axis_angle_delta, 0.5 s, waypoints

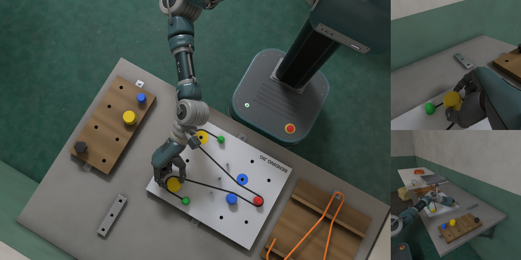R 608 -186 56, 51 53 -68, 72 -70 0, 22, tips 15 21 124, 15 71 125, 6 45 62, -10 43 56, -22 42 51. Base. Camera 622 -97 1184, -16 -9 -98, -50 87 0

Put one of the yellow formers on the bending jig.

position: 0.0 0.0 -1.3; gripper: 0.7; thumb: 0.1 0.9 -0.2; index: 0.1 -1.0 -0.2; middle: 0.0 0.0 0.0; ring: 0.0 0.0 0.0; little: 0.1 -0.1 0.1
base: 0.0 0.0 0.0
